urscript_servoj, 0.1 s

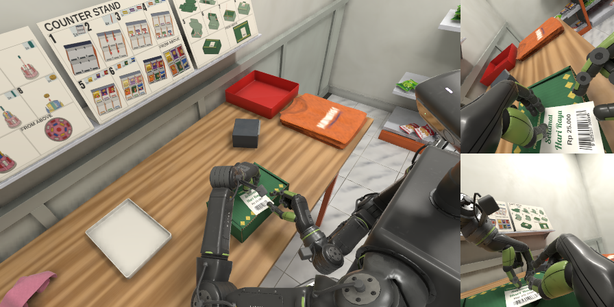R joints 16 4 -82 109 91 101 -66, 370 28 130, 96 11 -26, 26 -68 69, 6, tips 15 32 124, 16 63 126, 7 43 74, -10 40 66, -21 39 59. L joints 53 28 -50 100 -105 70 159, 470 13 96, 4 -14 -99, -25 96 -15, 19, tips 16 -30 124, 23 -64 125, 6 -64 125, -10 -41 66, -21 -39 60. Torso joints 378. Base. Camera 94 445 816, 53 -49 -70, -72 -69 -6
servoj([0.2808, 0.0621, -1.4270, 1.9011, 1.5858, 1.7631, -1.1583]) # right
rq_move(238) # right
set_thumb([0.015, 0.032, 0.124]) # right
set_index([0.016, 0.063, 0.126]) # right
set_middle([0.007, 0.043, 0.074]) # right
set_ring([-0.010, 0.040, 0.066]) # right
set_little([-0.021, 0.039, 0.059]) # right
servoj([0.9216, 0.4944, -0.8783, 1.7517, -1.8318, 1.2137, 2.7750]) # left
rq_move(204) # left
set_thumb([0.016, -0.030, 0.124]) # left
set_index([0.023, -0.064, 0.125]) # left
set_middle([0.006, -0.064, 0.125]) # left
set_ring([-0.010, -0.041, 0.066]) # left
set_little([-0.021, -0.039, 0.060]) # left
set_torso([0.378])
set_base([0.000, 0.000, 0.0000])

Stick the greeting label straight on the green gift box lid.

servoj([0.2812, 0.0622, -1.4268, 1.9008, 1.5858, 1.7631, -1.1572]) # right
rq_move(237) # right
set_thumb([0.016, 0.031, 0.125]) # right
set_index([0.015, 0.063, 0.126]) # right
set_ring([-0.010, 0.040, 0.065]) # right
servoj([0.9091, 0.4970, -0.8820, 1.7495, -1.8316, 1.2088, 2.7700]) # left
rq_move(186) # left
set_thumb([0.023, -0.023, 0.126]) # left
set_middle([0.006, -0.065, 0.125]) # left
